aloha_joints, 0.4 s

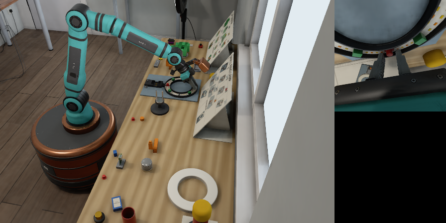R joints 17 10 106 -4 30 7, 810 -235 34, 52 -20 -83, 35 94 0, 26. Camera 426 -1577 1029, 12 75 -65, 99 -16 0
[0.293, 0.167, 1.851, -0.078, 0.529, 0.120, 0.23]

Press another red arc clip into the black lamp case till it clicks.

[0.294, 0.150, 1.831, -0.082, 0.563, 0.128, 0.23]
